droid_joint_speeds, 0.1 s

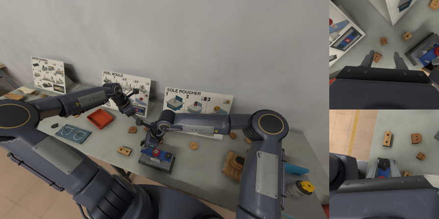R joints -10 63 62 99 123 -51 -11, 306 215 163, -12 49 -86, 97 24 1, 33. L joints 71 26 67 101 148 -57 -43, 456 336 178, 24 -25 -94, -72 -70 0, 58. Torso joints 515. Base. Camera 50 27 711, 67 21 -71, 30 -95 0

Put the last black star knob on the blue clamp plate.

[0.06, 0.06, -0.03, 0.06, -0.06, 0.14, 0.00, 1.00, 0.00, 0.00, 0.00, 0.00, 0.00, 0.00, 0.00, 0.47, 0.000, 0.000, 0.000, 0.00]
